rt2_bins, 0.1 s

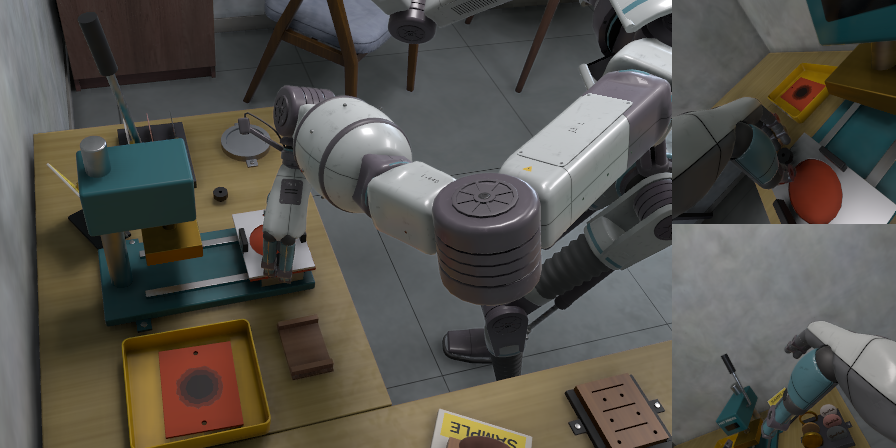R 717 -92 431, 22 89 -41, 96 -12 25, 119, tips 21 -14 152, 30 130 154, 6 130 155. L 621 308 86, -1 0 -100, -7 -100 0, 36, tips 22 -29 153, 33 -86 154, 9 -86 154. Camera 621 1085 1017, -7 -68 -73, -100 1 9

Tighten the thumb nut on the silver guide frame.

0 128 128 128 128 128 128 0 128 128 128 128 128 128 128 128 128 128 128 128 128 128 128 195 128 127 128 128 128 128 128 129 128
